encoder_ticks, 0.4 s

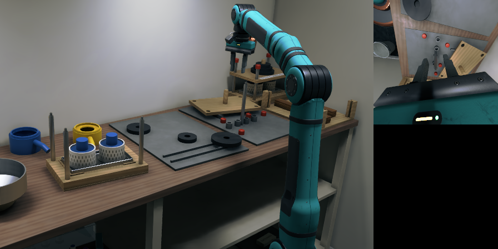R joints 7 3 78 0 99 45, 667 -67 278, 0 1 -100, 78 63 1, 37. Base. Camera -971 903 749, 85 -39 -36, -40 -92 6
2122,2079,2936,2053,3175,2556,37,0,0,2048

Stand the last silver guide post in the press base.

2185,2117,2930,2049,3142,2493,37,0,0,2048
